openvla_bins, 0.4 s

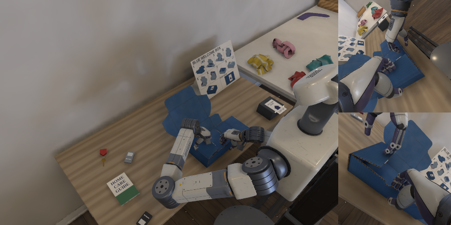R 319 182 1367, -8 64 76, -72 -56 40, 33, tips 16 19 124, 22 68 125, 4 66 124, -13 68 123, -29 67 110. L 170 172 1298, -7 73 68, -75 41 -52, 61, tips 15 -10 124, 21 -86 125, 4 -86 126, -13 -85 122, -28 -86 109. Base. Camera 1169, 1 -70 -72

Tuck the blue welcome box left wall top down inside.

101 63 108 130 126 128 146 128 133 128 127 128 128 128 133 128 129 131 127 129 132 127 128 128 128 128 128 128 163 128 128 128 129 129 128 128 129 128 128 128 128 128 128 128 128 128 128
